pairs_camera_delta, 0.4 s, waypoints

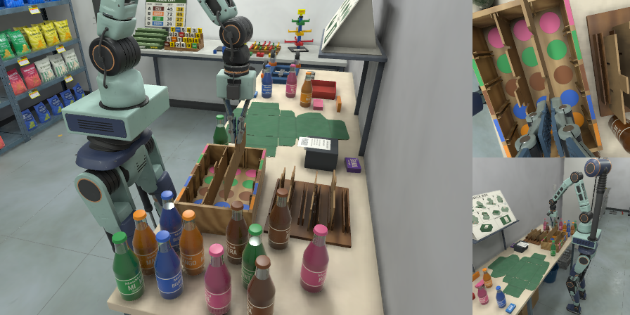R 1 -61 942, 0 86 51, 98 9 -16, 3. Base. Camera 655, 0 -86 -52

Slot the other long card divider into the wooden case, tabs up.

position x=+0 y=+37 z=+22 rotation rx=+0.0 ry=+0.1 rz=-0.1 grip=-3
